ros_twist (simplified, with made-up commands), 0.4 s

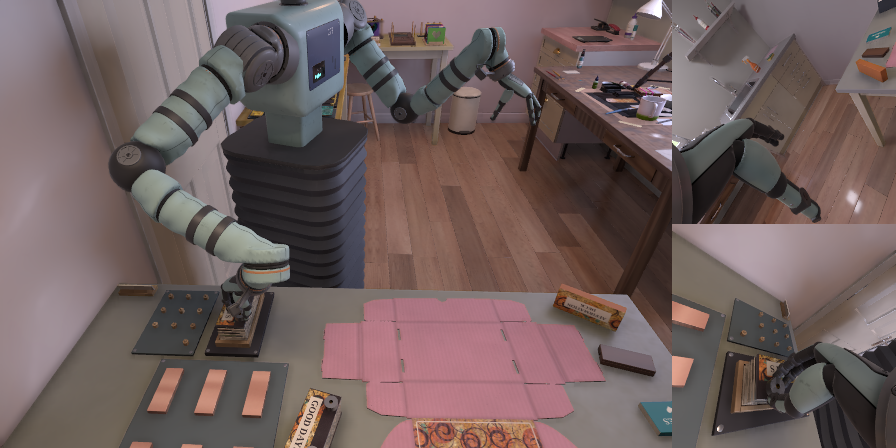R 99 -510 899, 0 0 -100, -95 31 0, 14, tips 12 26 104, 21 53 105, 6 52 105. L 525 184 1115, 0 0 -100, -100 0 0, 81, tips 13 10 103, 18 -89 104, 3 -90 105. Base. Camera 526 -971 1519, -34 75 -57, 92 40 -3

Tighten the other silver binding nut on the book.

right_twist: {linear: {x: 0.000, y: -0.001, z: 0.000}, angular: {x: 0.00, y: 0.00, z: -0.93}}
right_gripper: {position: 0.000}
right_thumb: {thumb_x: -0.004, thumb_y: -0.024, thumb_z: 0.008}
right_index: {index_x: 0.001, index_y: 0.015, index_z: 0.003}
right_middle: {middle_x: 0.001, middle_y: 0.010, middle_z: 0.003}
left_twist: {linear: {x: -0.001, y: 0.000, z: 0.001}, angular: {x: 0.00, y: 0.00, z: 0.00}}
left_gripper: {position: 0.081}
left_thumb: {thumb_x: 0.000, thumb_y: 0.000, thumb_z: 0.000}
left_index: {index_x: 0.000, index_y: 0.000, index_z: 0.000}
left_middle: {middle_x: 0.000, middle_y: 0.000, middle_z: 0.000}
cmd_vel: {linear: {x: 0.000, y: 0.000}, angular: {z: 0.000}}
